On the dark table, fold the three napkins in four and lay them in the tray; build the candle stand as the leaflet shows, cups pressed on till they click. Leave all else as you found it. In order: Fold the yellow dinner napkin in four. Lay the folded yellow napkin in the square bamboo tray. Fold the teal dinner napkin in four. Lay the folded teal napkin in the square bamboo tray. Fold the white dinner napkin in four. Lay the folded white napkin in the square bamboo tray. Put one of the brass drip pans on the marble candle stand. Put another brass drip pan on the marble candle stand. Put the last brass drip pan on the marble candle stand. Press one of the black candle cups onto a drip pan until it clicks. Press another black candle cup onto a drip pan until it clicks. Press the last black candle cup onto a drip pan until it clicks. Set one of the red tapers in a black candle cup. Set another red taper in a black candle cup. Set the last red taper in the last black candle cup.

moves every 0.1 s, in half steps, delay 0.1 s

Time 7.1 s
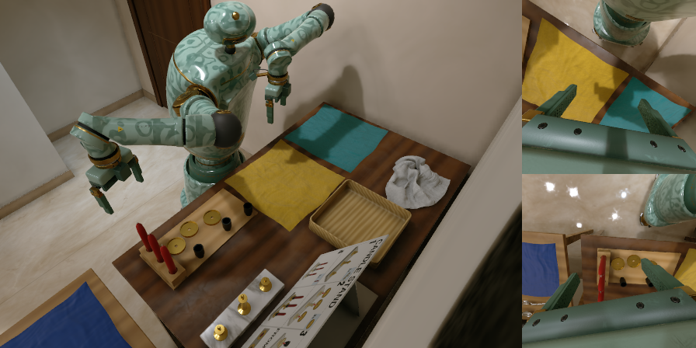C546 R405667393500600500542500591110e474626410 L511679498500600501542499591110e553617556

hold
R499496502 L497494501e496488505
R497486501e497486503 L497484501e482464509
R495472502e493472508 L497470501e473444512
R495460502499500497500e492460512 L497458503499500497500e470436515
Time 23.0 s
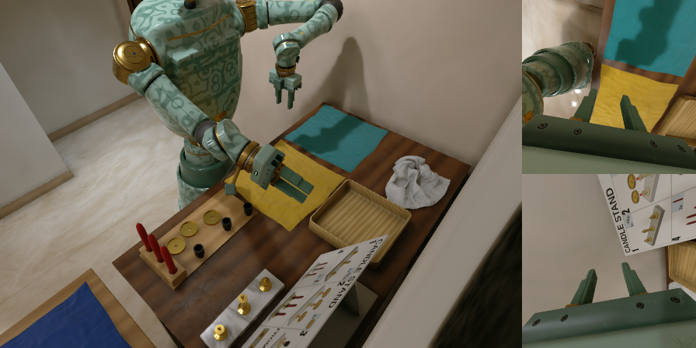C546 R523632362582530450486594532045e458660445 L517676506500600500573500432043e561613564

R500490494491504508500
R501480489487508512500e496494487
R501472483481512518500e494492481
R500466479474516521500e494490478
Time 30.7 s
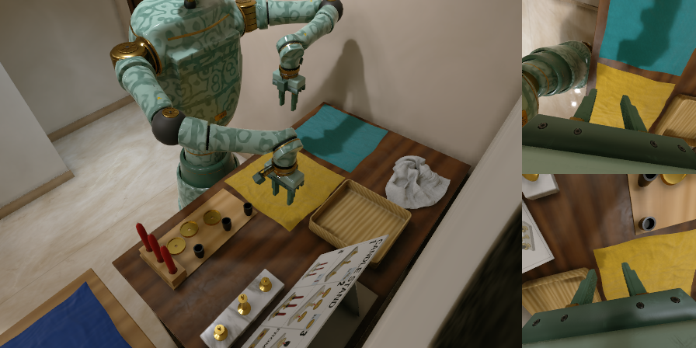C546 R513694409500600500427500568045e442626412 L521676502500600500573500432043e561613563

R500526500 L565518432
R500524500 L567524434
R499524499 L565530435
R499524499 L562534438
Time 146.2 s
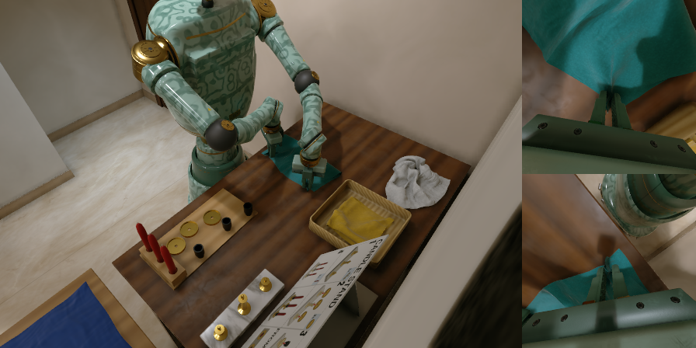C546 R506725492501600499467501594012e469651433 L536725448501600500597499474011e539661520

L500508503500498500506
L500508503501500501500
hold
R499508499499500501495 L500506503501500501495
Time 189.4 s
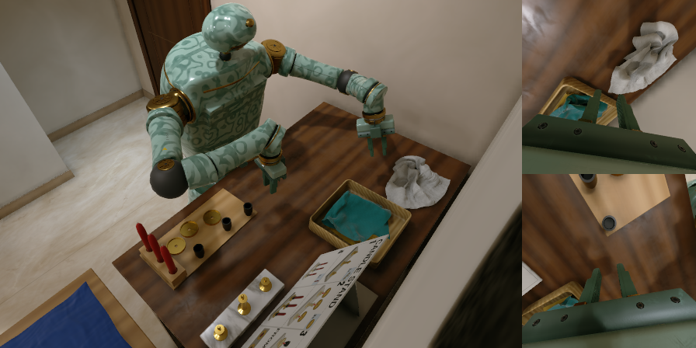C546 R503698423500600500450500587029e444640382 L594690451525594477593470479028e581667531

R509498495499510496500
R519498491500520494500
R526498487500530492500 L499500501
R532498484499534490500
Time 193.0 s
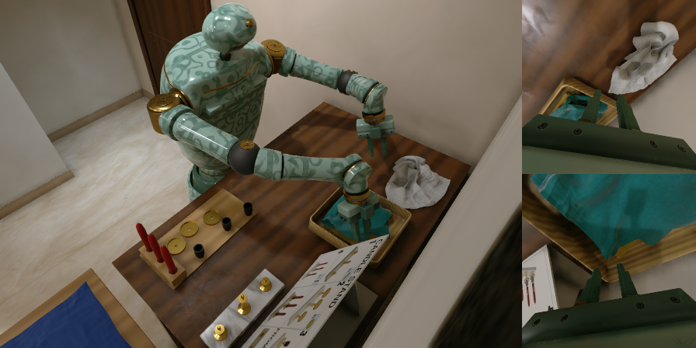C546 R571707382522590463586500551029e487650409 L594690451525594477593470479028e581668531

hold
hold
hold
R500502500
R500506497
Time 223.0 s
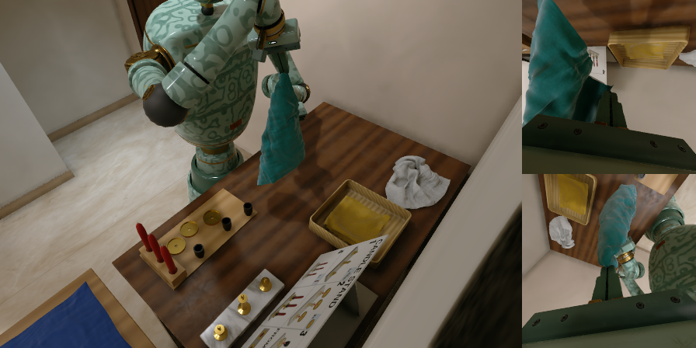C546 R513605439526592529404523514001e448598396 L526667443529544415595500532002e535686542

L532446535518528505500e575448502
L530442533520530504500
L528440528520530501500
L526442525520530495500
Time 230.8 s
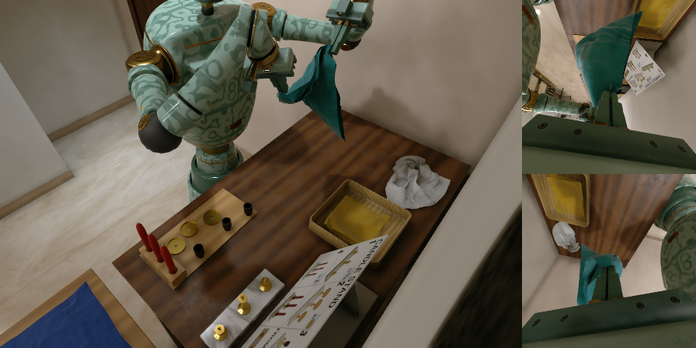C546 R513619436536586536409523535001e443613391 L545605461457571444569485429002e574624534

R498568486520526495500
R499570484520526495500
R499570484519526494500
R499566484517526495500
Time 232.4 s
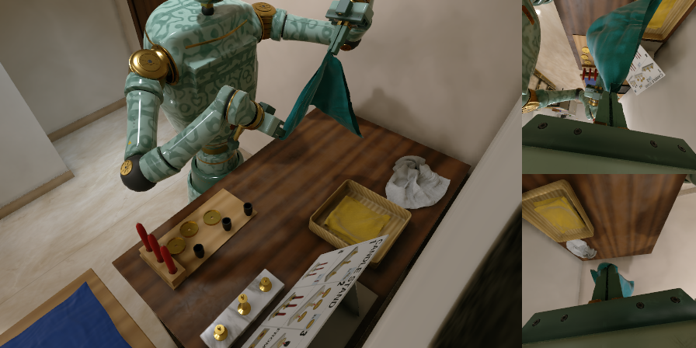C546 R513647430557572540431515571001e422646392 L545605461457571444569485429002e574624534

hold
hold
hold
hold
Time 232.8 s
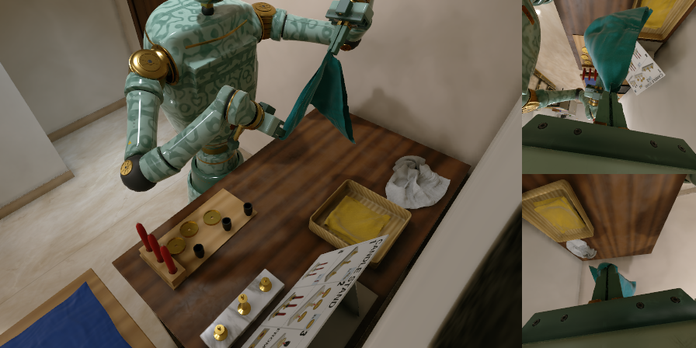C546 R513647430557572540431515571001e422646392 L545605461458571444569485429002e574624534

hold
hold
hold
hold
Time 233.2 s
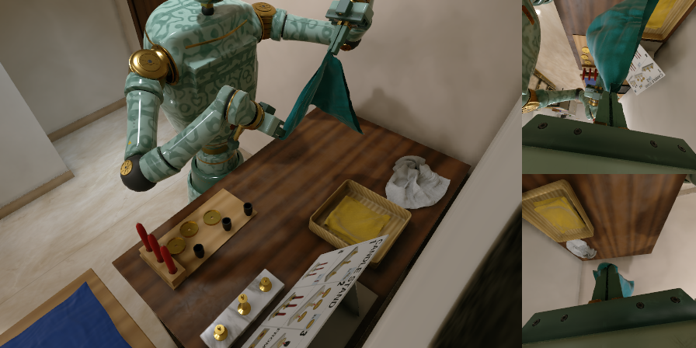C546 R513647430557572540431515571001e422646392 L545605461458571444569485429002e574624534

hold
hold
hold
hold
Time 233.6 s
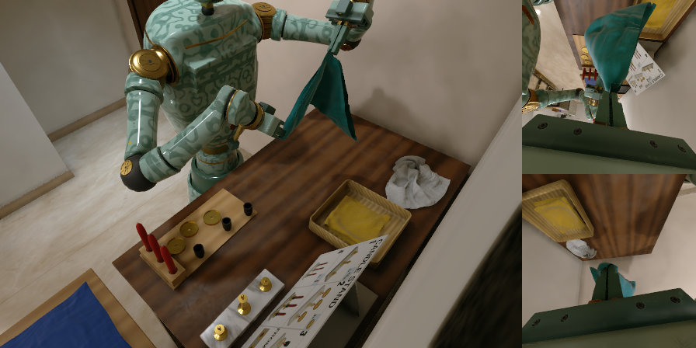C546 R513647430557572540431515571001e422646392 L545605461458571444569485429002e574624534

hold
R494504497
R490510492
R489512491
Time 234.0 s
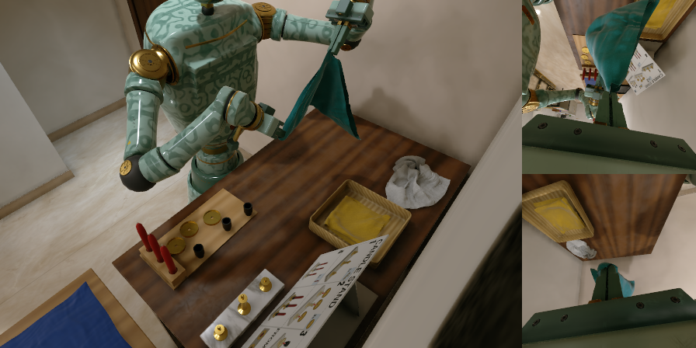C546 R512648429557572540431515571001e421646392 L545605461457571444569485429002e574624534

R490510492
R494506497
hold
hold
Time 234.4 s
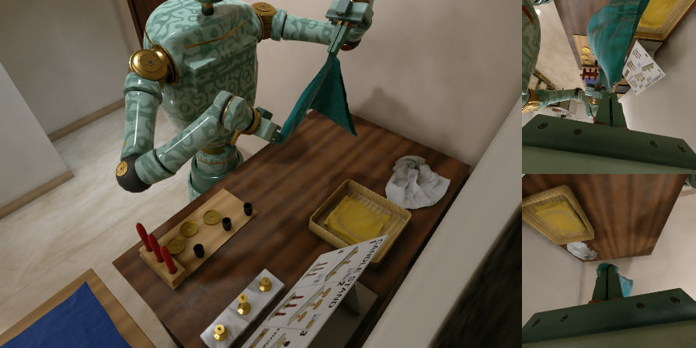C546 R511649428557572540431515571001e418647392 L545605461457571444569485429002e574624534

hold
hold
hold
hold
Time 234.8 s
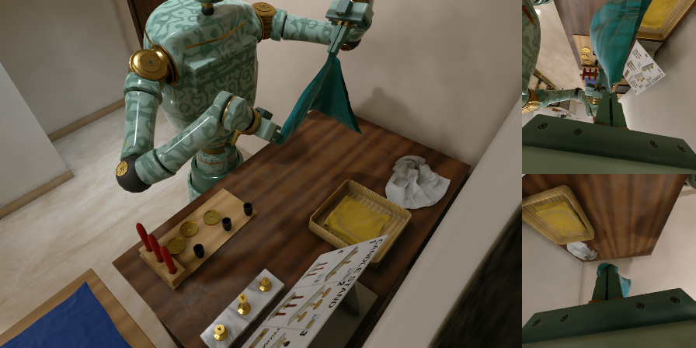C546 R511650428557572540431515571001e418647392 L545605461457571444569485429002e574624534

hold
hold
hold
hold
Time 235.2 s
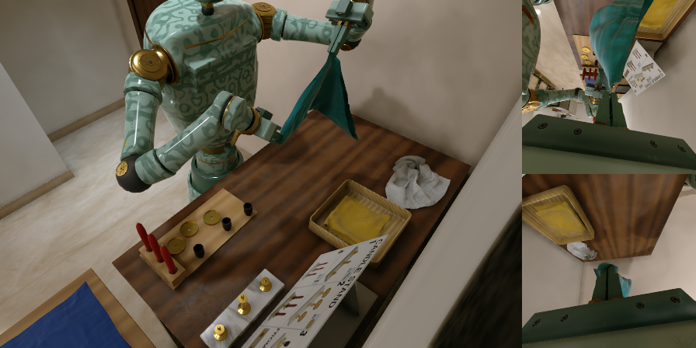C546 R511650428557572540431515571001e418647392 L545605461457571444569485429002e574624534

hold
hold
hold
hold
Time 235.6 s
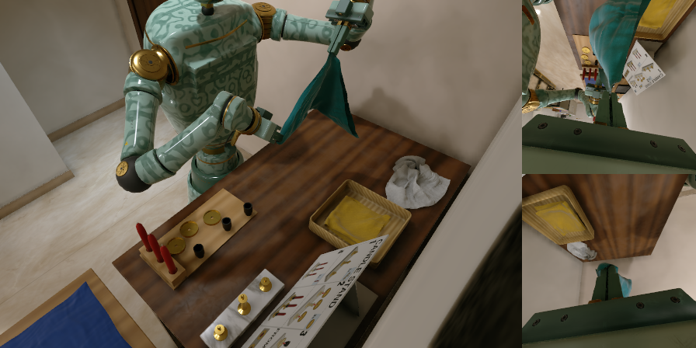C546 R511650428557572540431515571001e418647392 L545605461457571444569485429002e574624534

hold
hold
hold
R497502497
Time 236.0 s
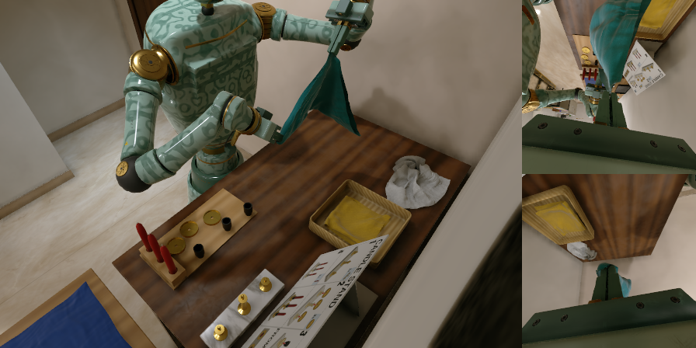C546 R511650428557572540431515571001e418647392 L545605461457571444569485429002e574624534

R493504495
R494504497e496508504
hold
L500498503499500499500
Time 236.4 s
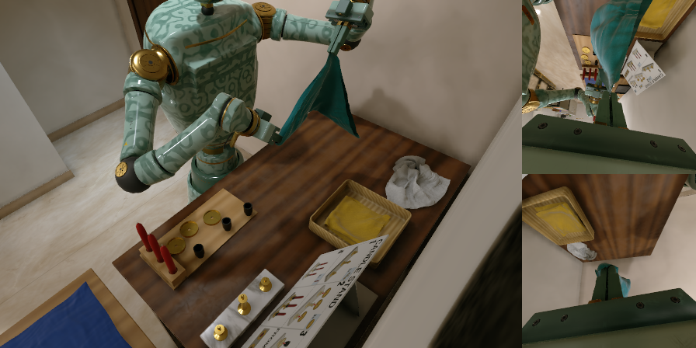C546 R510650428557571540431515571001e418648393 L545605461457571444569485429002e574625534

hold
hold
hold
hold
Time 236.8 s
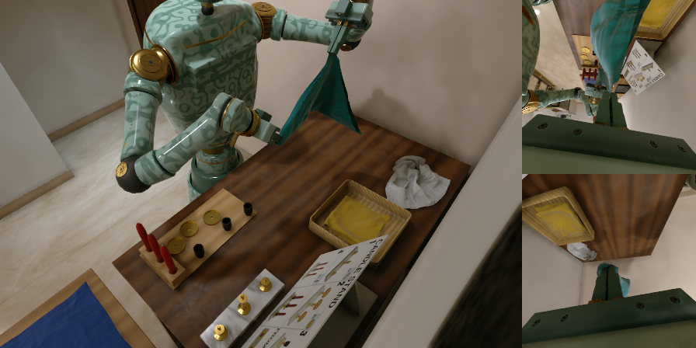C546 R510650428557571540431515571001e418648393 L545605461458571443569485429002e574625534

hold
hold
hold
hold
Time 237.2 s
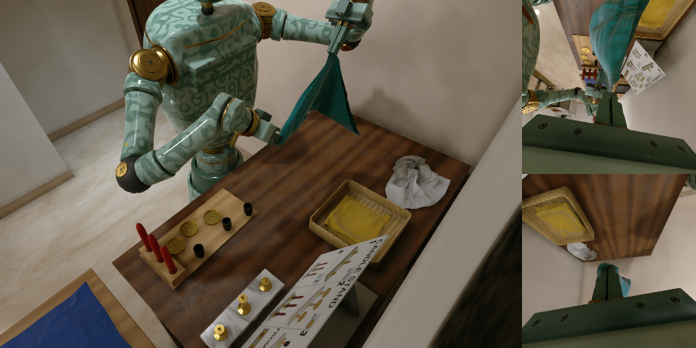C546 R510650428557571540431515571001e418648393 L545605461458571443569485429002e574625534

hold
hold
hold
hold
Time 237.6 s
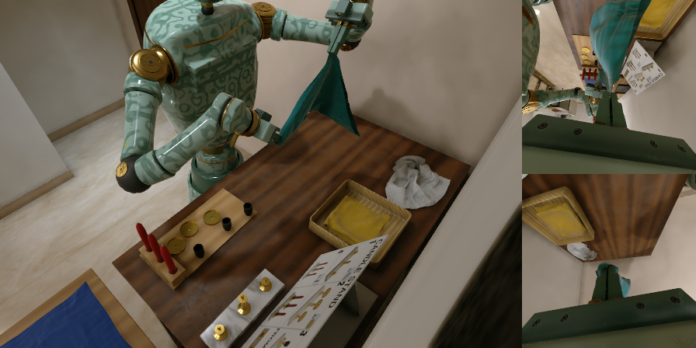C546 R510650428557571540431515571001e418648393 L545605461458571443569485429002e574625534

hold
hold
hold
hold
hold
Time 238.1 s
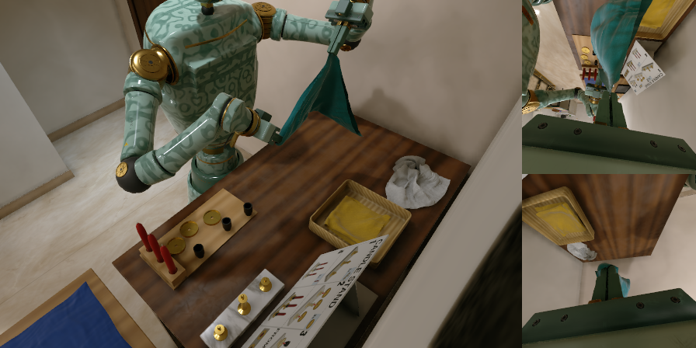C546 R510650428557571540431515571001e418648393 L545605461458571443569485429002e574625534

hold
hold
hold
hold
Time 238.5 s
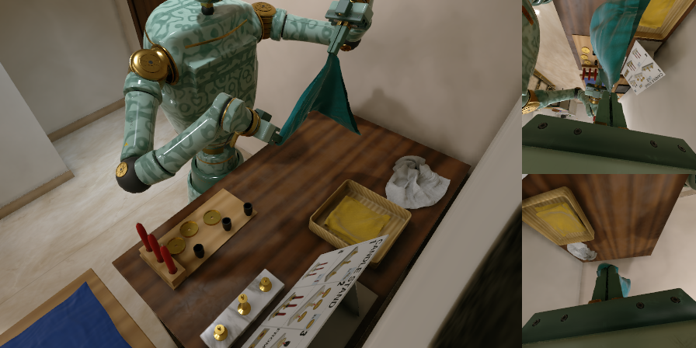C546 R510650428557571540431515571001e418648393 L545605461458571443569485429002e574625534

hold
hold
R496502498
R493506495
hold
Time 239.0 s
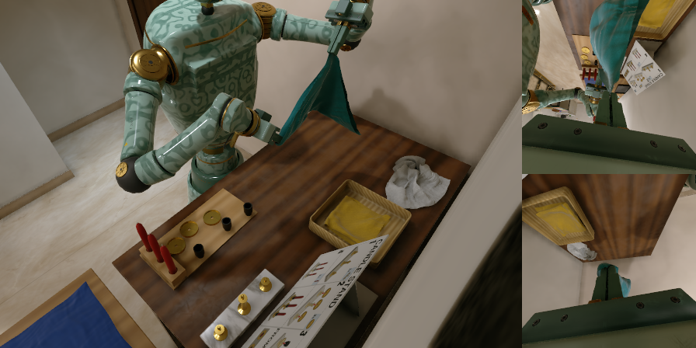C546 R510650428557572540431515571001e418648393 L545605461458571443569485429002e574625534

hold
hold
hold
hold
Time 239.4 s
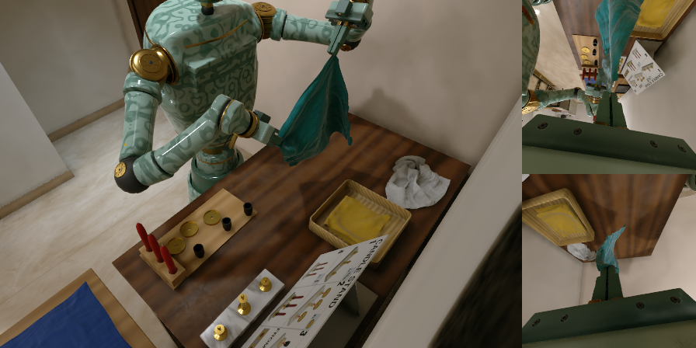C546 R510651427557571540431515571001e417649393 L545605461458571443569485429002e574625534

hold
hold
hold
hold
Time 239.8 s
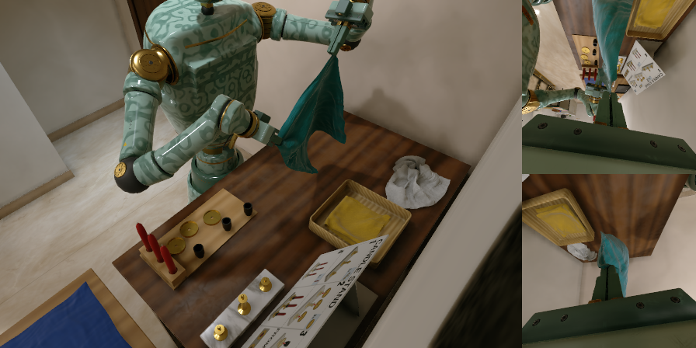C546 R510651427557571540431515571001e417649393 L545605461458571443569485429002e574625534

hold
hold
hold
hold
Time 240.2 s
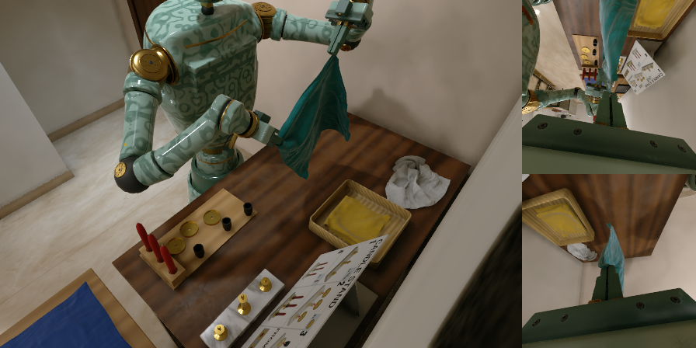C546 R510651427557571540431515571001e417649393 L545605461458571443569485429002e574625534

hold
hold
hold
hold
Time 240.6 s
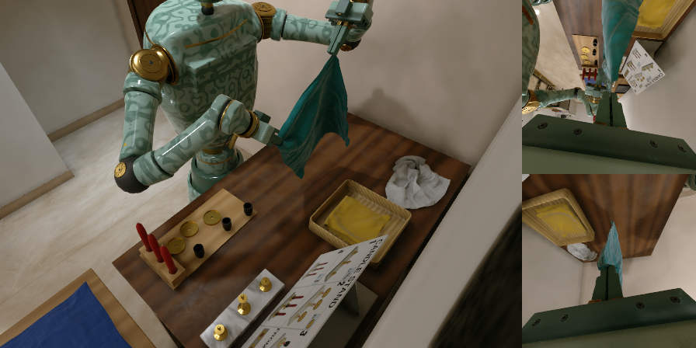C546 R510651427557571540431515571001e417649393 L545605461458571443569485429002e574625534

hold
hold
hold
hold
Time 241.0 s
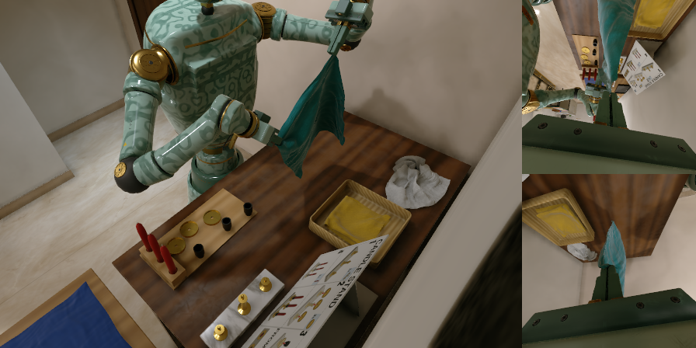C546 R510651427557571540431515571001e417649393 L545605461458571443569485429002e574625534

hold
hold
hold
hold
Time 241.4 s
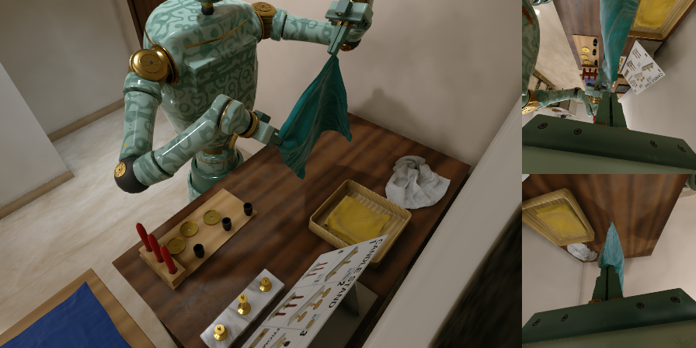C546 R510651427557571540431515571001e417649393 L545605461458571443569485429002e574625534

hold
hold
hold
hold
